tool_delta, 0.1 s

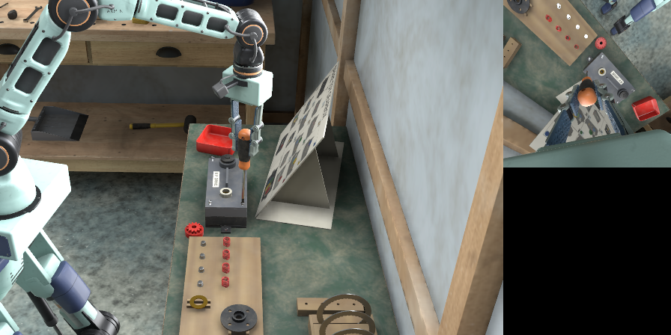R 7 812 1303, -1 100 0, -87 -1 50, 32. Base. Camera 1051, 1 56 83, 100 -3 0

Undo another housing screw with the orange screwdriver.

R500501503500500475468 B500500500
